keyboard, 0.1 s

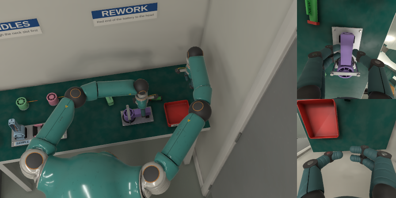R 206 1483 941, 0 100 -1, -17 1 98, 15, tips 0 -17 129, 12 15 130, -12 15 130. L -39 1568 824, 0 100 0, 17 0 -99, 27, tips 0 22 146, 12 -22 147, -12 -22 147. Base. Camera 2429, 0 87 49, 100 0 0

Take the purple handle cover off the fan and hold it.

L> x20 thumb 0 -20 -14 index 0 17 -9 middle 0 17 -9
